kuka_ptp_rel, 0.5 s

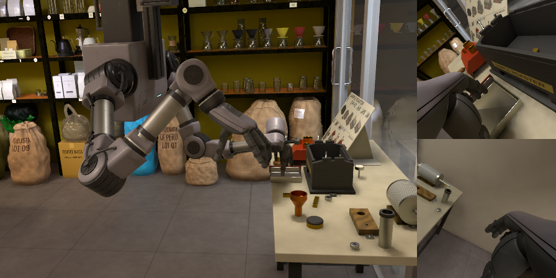R joints 26 51 125 51 -102 27, 490 -410 347, 0 0 -100, 100 1 0, 96, tips 15 -12 123, 26 105 124, 5 106 125, -16 106 122, -40 102 103. L joints 20 -9 82 -45 -96 79, 512 313 64, 1 0 -100, -11 -99 0, 96, tips 15 12 123, 26 -105 124, 5 -106 125, -16 -106 121, -39 -99 105. Torso joints 478. Base. Camera 696 -1315 662, -29 92 -27, 96 29 -5

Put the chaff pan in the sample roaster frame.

R: PTP_REL {A1 0.05, A2 -0.06, A3 -0.03, A4 -0.04, A5 -0.04, A6 -0.05}
L: PTP_REL {A1 -9.34, A2 4.62, A3 15.41, A4 11.57, A5 11.01, A6 -27.00}
L: GRIP(67.8)
L: SET_thumb({thumb_x 0.0, thumb_y -20.2, thumb_z 1.2})
L: SET_index({index_x -2.1, index_y 19.2, index_z 1.2})
L: SET_middle({middle_x 0.0, middle_y 15.6, middle_z 0.4})
L: SET_ring({ring_x 1.8, ring_y 16.1, ring_z 0.1})
L: SET_little({little_x 4.1, little_y 18.3, little_z 6.3})
